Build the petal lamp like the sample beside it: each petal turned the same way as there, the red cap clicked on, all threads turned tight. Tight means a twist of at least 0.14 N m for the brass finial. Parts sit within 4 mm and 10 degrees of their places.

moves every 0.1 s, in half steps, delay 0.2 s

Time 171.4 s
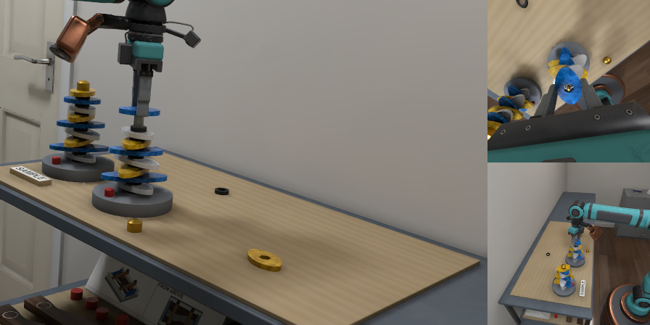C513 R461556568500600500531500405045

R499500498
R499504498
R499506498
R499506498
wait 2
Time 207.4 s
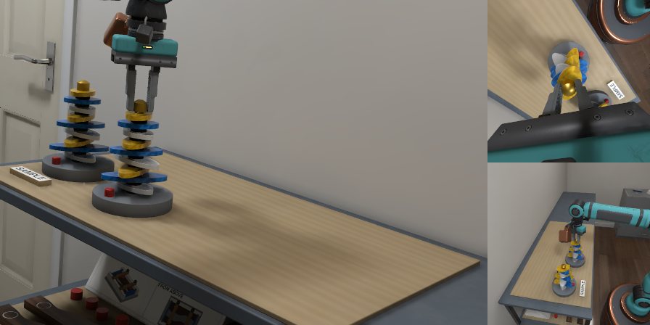C513 R460555568500600500401500488025

R499498498500634500500
R499498498500636500500
R499498498500636500500
R499498498500636500500
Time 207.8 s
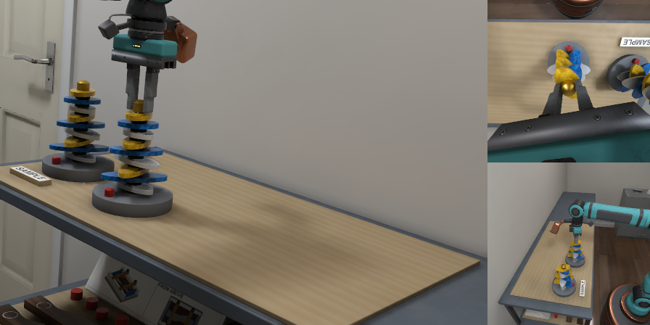C513 R460555568500600500424500565025

R499498498500636500500
R499498498500636500500
R499498498500636500500
R499498498500634500500
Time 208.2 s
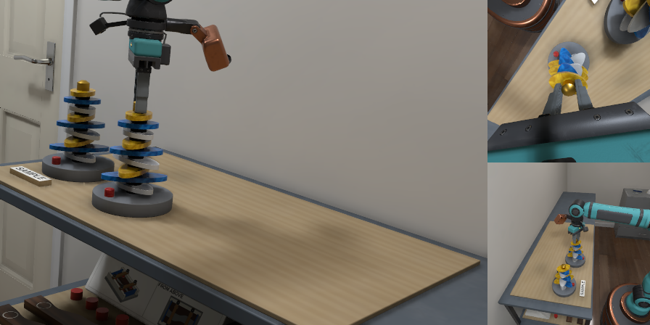C513 R460555568500600500497500600025

R499498498500634500500
R499498498500634500500
R499498498500636500500
R499498498500636500500
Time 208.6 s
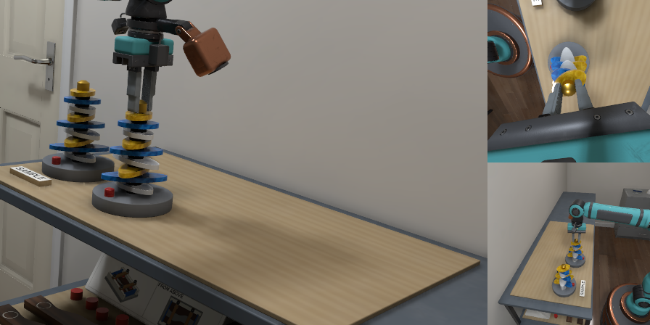C513 R460555568500600500564500577025

R499498498500636500500
R499498498500634500500
R499498498500634500500
R499498498500628500500
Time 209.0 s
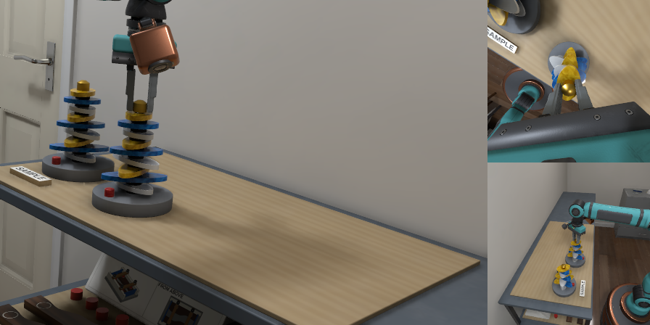C513 R460555568500600500600500494025

R499498498500590500500
R499498498500546500500
hold
hold
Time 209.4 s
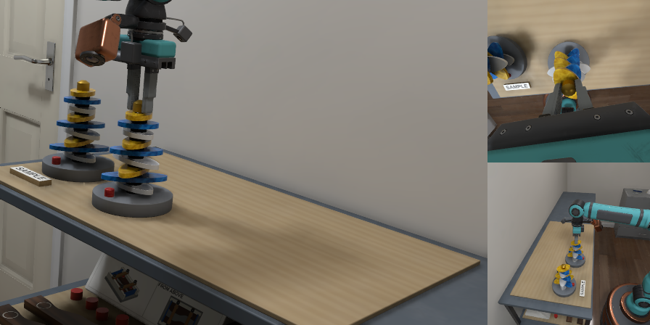C513 R460555568500600500579500439025

hold
R499498498500454500510
R499498498500408500509
R499498498500372500500
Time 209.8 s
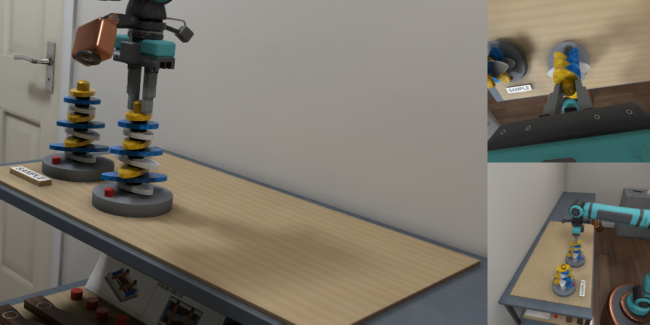C513 R460555568500600500582500443029

R499498498500364500500
R496498498500364500500
R496498498500364500500
R497496499500366500500
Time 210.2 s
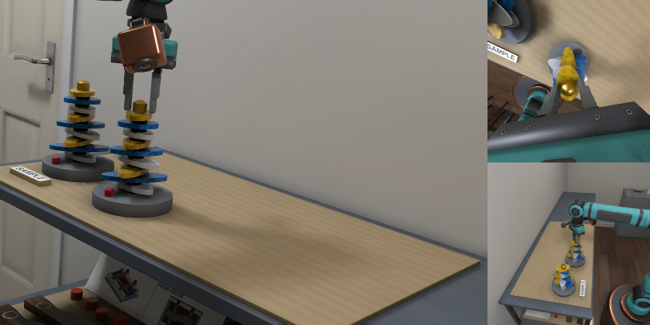C513 R461555568499600500598501519034

R499496498502366499500
R499498498502364499500
R498498497502364499500
R499498498502364499500
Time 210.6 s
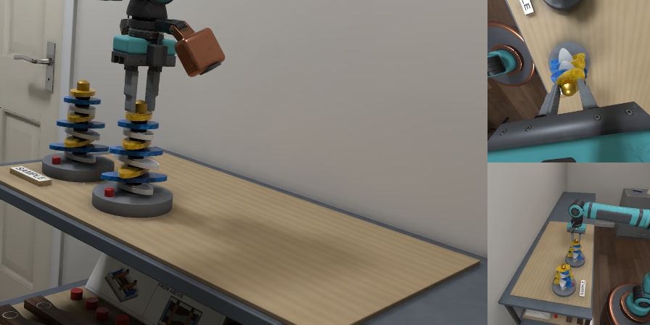C513 R460555568499600500561501579034

R499498498502366499500
R499498498502366499500
R499496498502366499500
R499496498500364500500
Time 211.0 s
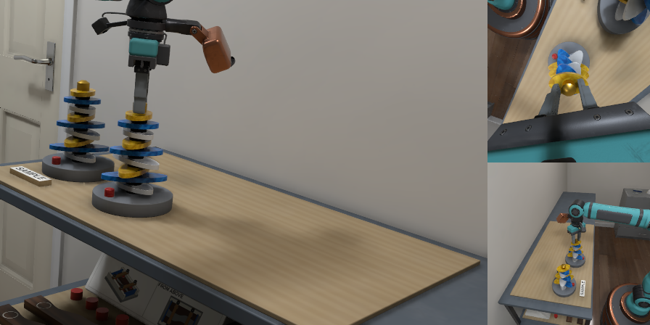C513 R460555568500600500473500596034

R499498498500364500500
R499498498500364500500
R499498498500366500500
R499496498501366502500
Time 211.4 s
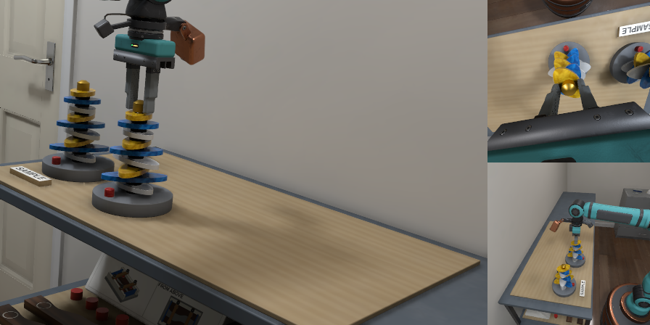C513 R460555568500600500410500545034

R499498498501364502500
R499498498501364502500
R499498498500364500500
R497498499500366500500
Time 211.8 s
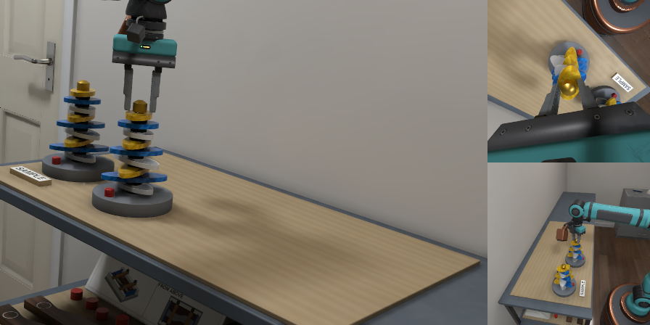C513 R461555568500600500403500474034

R499498498500366500500
R499498498500366500500
R499496498500364500500
R499496498498364501500
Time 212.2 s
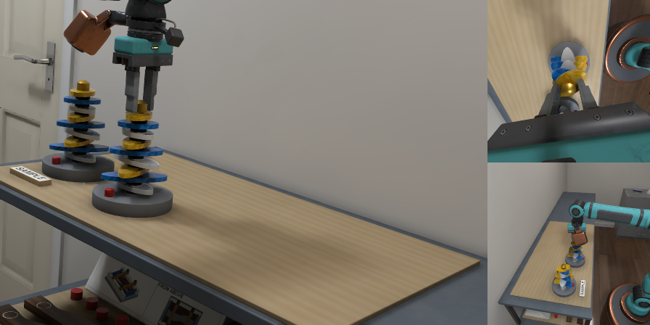C513 R461555568500600501463501407034

R499498498498380501484
R499498498498458501500
R497498499500546500500
R498498497499610498500
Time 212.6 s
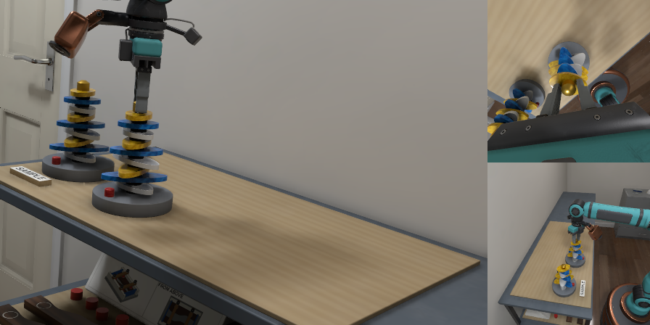C513 R461555568499600500531500405025

R496498498500632500500
R496498498500636500492
R497498499500638500500
R497498499500636500500
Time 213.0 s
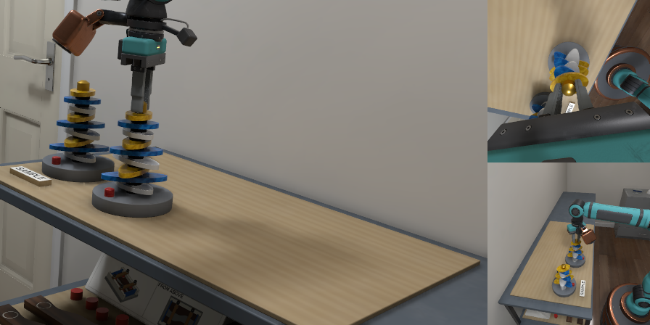C513 R461555568500600500470500405025

R497498499500636500500
R497498499500636500500
R499498498500636500500
R499498498500636500500
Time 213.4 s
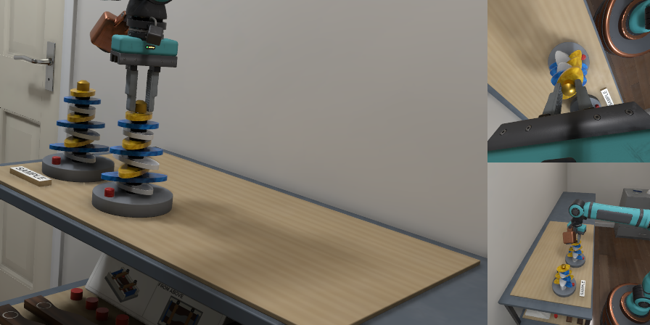C513 R461555568500600500405500468025

R499498498502634499500
R499498498500634500500
R499498498500634500500
R499498498500636500500
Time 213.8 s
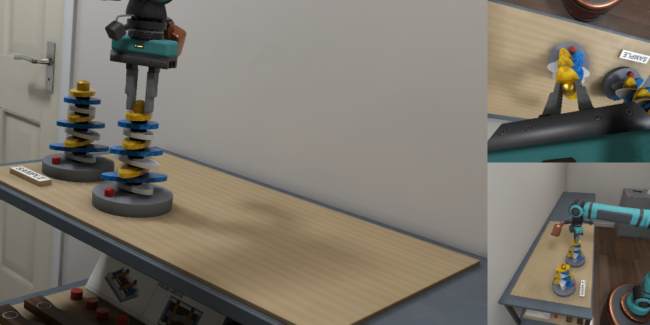C513 R460555568500600500412500548025

R499498498499636498500
R499498498499636498500
R499498498499636498500
R499498498499636498500
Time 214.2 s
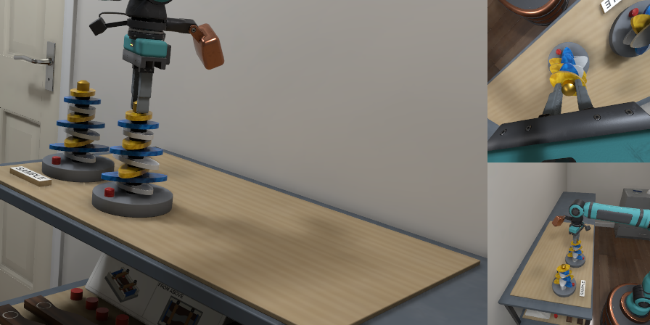C513 R460555568500600500476500597025

R499498498499634498500
R499498498500634500500
R499498498500634500500
R499498498498636501500
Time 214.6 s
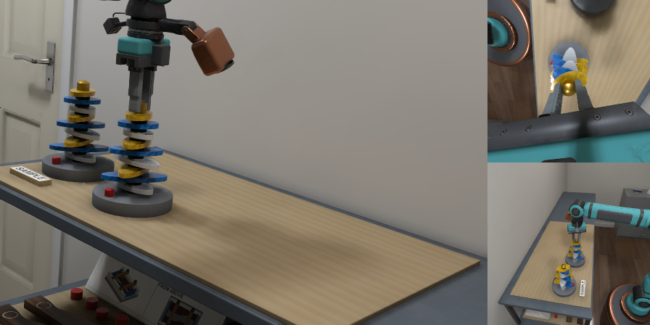C513 R460555568500600500556500583025

R499498498498636501500
R499498498498636501500
R498498497500634500500
R498498497500634500500
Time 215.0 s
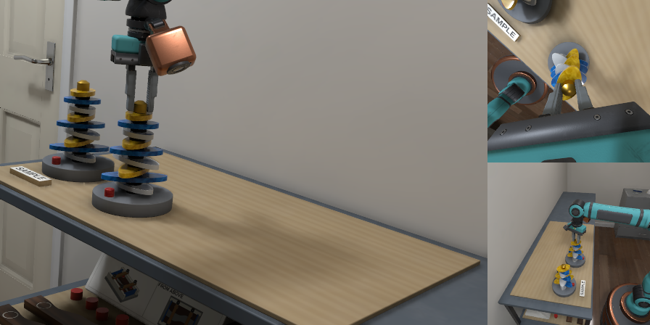C513 R460555568500600500597500525025

R498498497500628500500
R498498497501590502500
R498498497501546502500
hold
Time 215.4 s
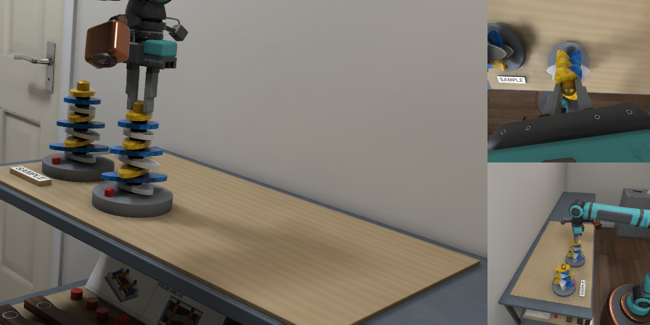C513 R461555568500600500585500448025

hold
hold
R498498497500452500510
R498498497500406500509
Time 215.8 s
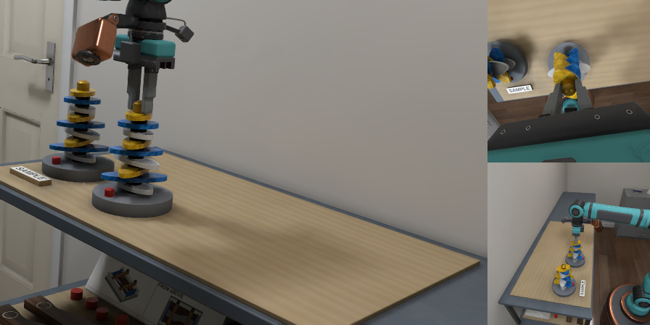C513 R461555568500600500578500438025

R499498498500372500500
R499498498500366500500
R499498498500364500500
R497498499500364500500
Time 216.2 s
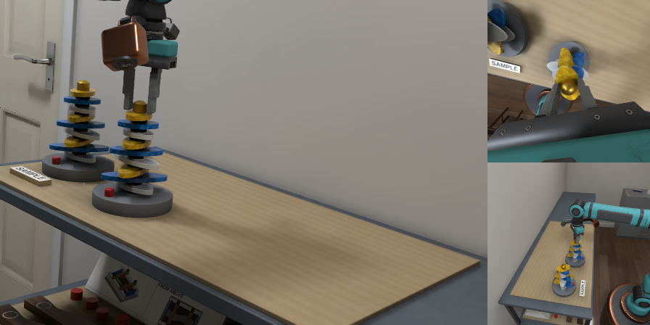C513 R461555568500600500600500498034

R497496499499364498500
R497498499499366498500
R499496498502364499500
R499498498502364499500
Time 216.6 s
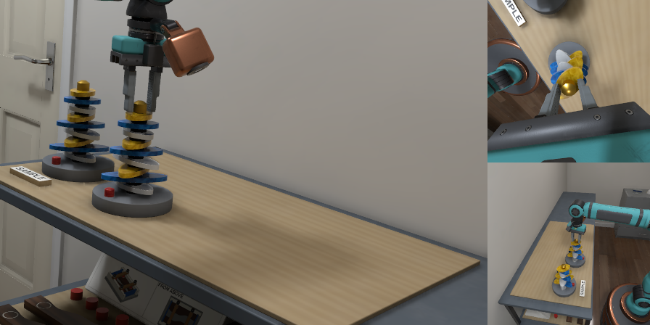C513 R460555568500600500576501565034

R499498498502364499500
R499498498500366500500
R499498498500366500500
R499498498500366500500
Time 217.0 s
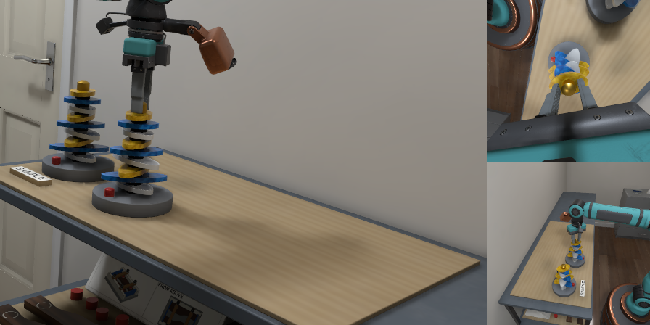C513 R460555568500600500493500600034

R498498497502364499500
R498496497502364499500
R499496498501364502500
R499498498501366502500
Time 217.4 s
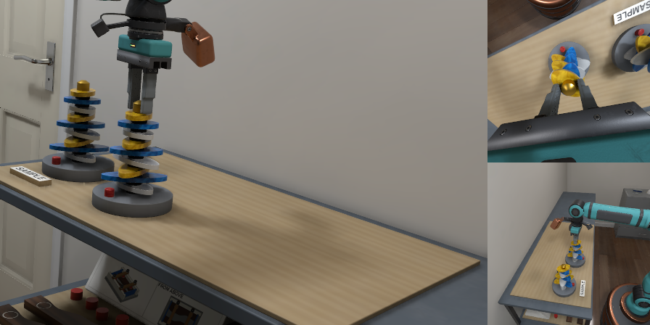C513 R460555568501600500422501562034

R500498500500366500500
R499498498500366500500
R497496499500364500500
R499498498498364501500
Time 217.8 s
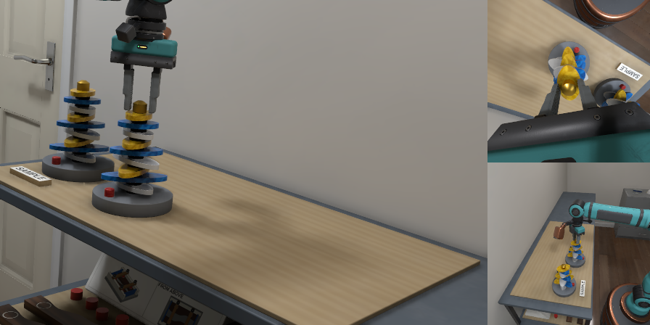C513 R460555568501600500401501484034

R499498498500364500500
R499498498500366500500
R499498498500366500500
R499498498498366501500
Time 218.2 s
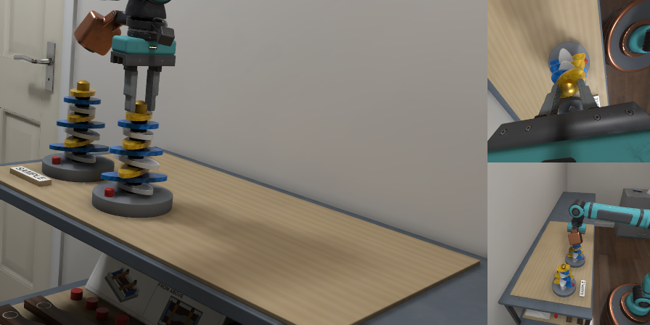C513 R460555568501600500445501416034

R499498498498364501500
R499498498498378501484
R497498499500454500500
R497498499500540500500
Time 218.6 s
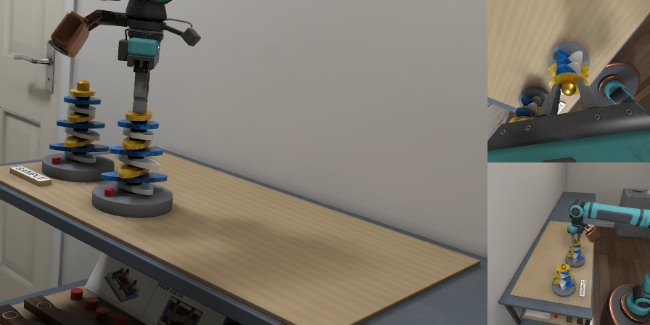C513 R461555568500600500523500403025

R498498497500604500500
R498498497500626500492
R499498498500630500500
R497498499500628500500
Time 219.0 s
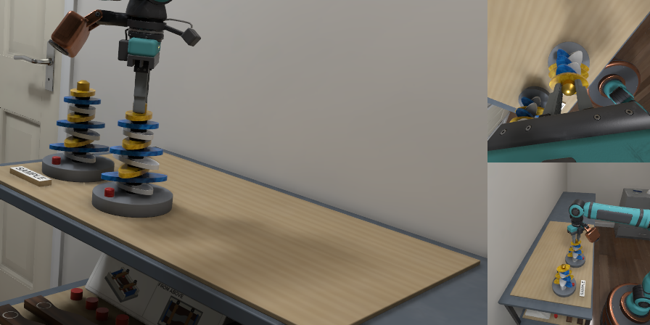C513 R461555568500600500493500400025

R497498499500628500500
R497498499500628500500
R499498498500628500500
R499498498500628500500
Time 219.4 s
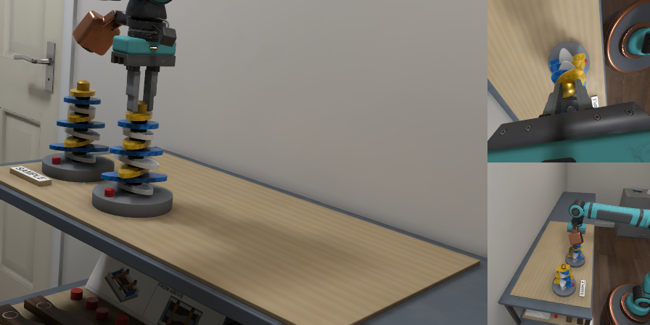C513 R461555568500600500424500435025

R499498498500628500500
R499498498500628500500
R499498498500626500500
R499498498500626500500
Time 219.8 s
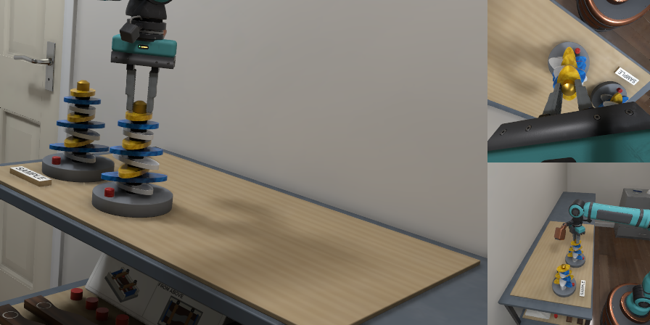C513 R460555568500600500401500517025

R499498498500628500500
R499498498500628500500
R499498498500628500500
R499498498500628500500
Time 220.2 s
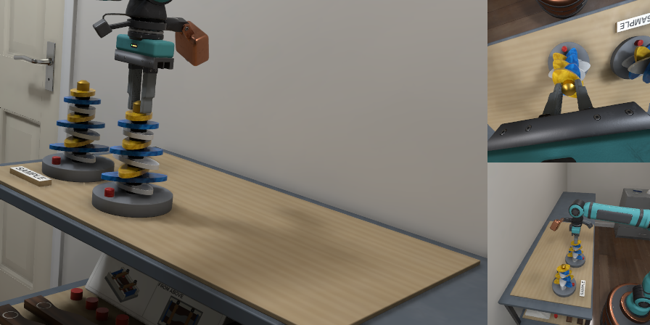C513 R460555568500600500434500575025

R499498498499628498500
R499498498499628498500
R499498498499628498500
R499498498500628500500
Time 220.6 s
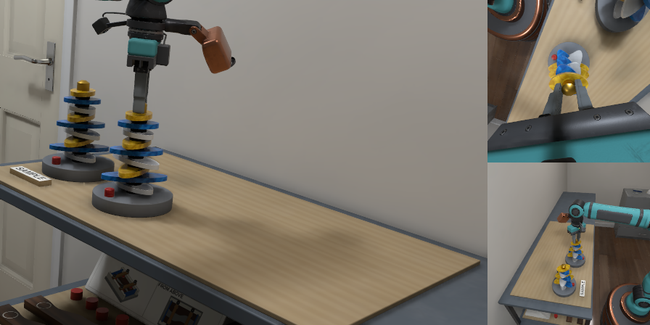C513 R460555568500600500516500599025

R499498498500628500500
R499498498500628500500
R499498498500628500500
R499498498500620500500
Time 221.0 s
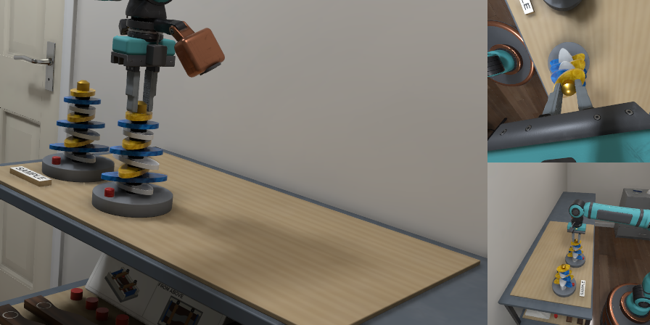C513 R460555568500600500581500558025

R499498498500584500500
R498498497500544500500
hold
hold
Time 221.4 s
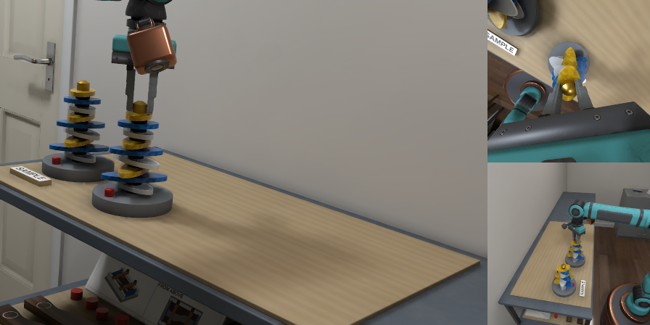C513 R460555568500600500600500508025

hold
R499498498500500500515
hold
hold
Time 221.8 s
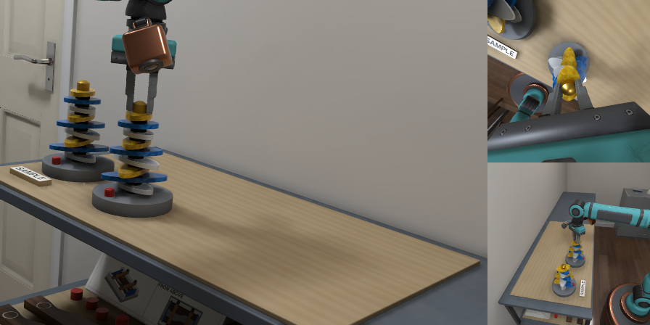C513 R460555568500600500600500505031

hold
R499492498500500500540
R496472498500500500540
R494446494500500500540
